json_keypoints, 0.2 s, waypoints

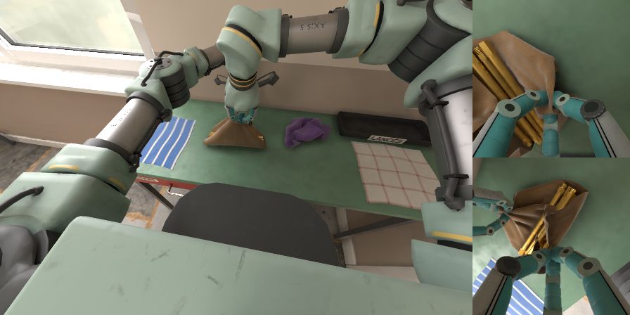R 474 62 904, 25 3 -97, -96 -11 -26, 0, tips 0 -7 147, 7 3 149, -2 4 148. L 610 103 798, -22 -3 -98, 97 11 -22, 0, tips 0 6 147, 7 -6 148, -7 -5 147. Base. Head 10 56. Camera 97 13 1248, 55 10 -83, 17 -99 0
{"right": {"points": [443.9, 58.2, 1019.6, 484.0, 62.7, 906.1, 464.8, 60.4, 901.0], "thumb": [0.0, -7.4, 147.5], "index": [6.9, 2.7, 149.0], "middle": [-2.2, 4.1, 148.0]}, "left": {"points": [636.4, 106.2, 915.0, 619.9, 104.2, 795.8, 600.3, 101.9, 800.2], "thumb": [0.0, 6.2, 147.4], "index": [7.0, -5.7, 147.6], "middle": [-7.5, -5.3, 146.7]}, "base": [0.0, 0.0, 0.000], "head": [0.173, 0.976]}

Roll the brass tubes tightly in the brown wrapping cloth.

{"right": {"points": [447.0, 58.4, 1023.7, 512.4, 65.9, 917.1, 442.9, 57.8, 898.5], "thumb": [0.0, 24.9, 123.5], "index": [-33.6, -19.2, 108.4], "middle": [34.4, -19.4, 108.5]}, "left": {"points": [634.0, 105.4, 922.6, 632.5, 105.3, 798.3, 570.6, 98.0, 816.0], "thumb": [0.0, -25.3, 123.8], "index": [-29.8, 17.5, 110.6], "middle": [27.1, 15.8, 113.1]}}
